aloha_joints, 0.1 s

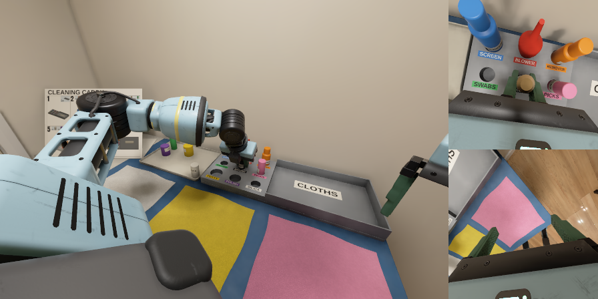R joints 149 7 -92 77 -65 97 -109, 498 19 203, 0 0 -100, 0 -100 0, 110. L joints -21 108 49 111 70 -69 70, 546 466 49, 43 23 -87, 48 -87 0, 22. Torso joints 332. Base. Head 55 30. Camera 190 74 408, 50 71 -50, 82 -57 0
[-0.368, 1.880, 0.858, 1.931, 1.227, -1.207, 1.226, 0.20, 2.594, 0.115, -1.607, 1.345, -1.127, 1.688, -1.894, 1.00, 0.332, 0.000, 0.000, 0.000, 0.961, 0.523]

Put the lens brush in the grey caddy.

[-0.369, 1.883, 0.857, 1.931, 1.226, -1.210, 1.234, 0.40, 2.594, 0.115, -1.607, 1.345, -1.127, 1.688, -1.894, 1.00, 0.332, 0.000, 0.000, 0.000, 0.960, 0.522]
